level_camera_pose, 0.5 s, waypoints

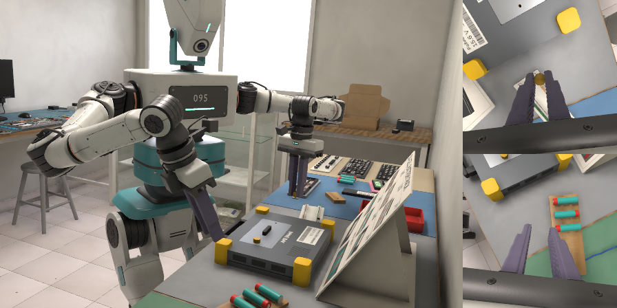R -21 342 773, 37 91 21, 50 0 -86, 28. L 214 387 1185, 0 100 -1, -73 1 68, 16. Base. Camera 492, 1 23 97, 100 -5 0
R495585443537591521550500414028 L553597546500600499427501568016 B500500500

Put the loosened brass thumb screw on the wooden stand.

L582597589500600500450500587012
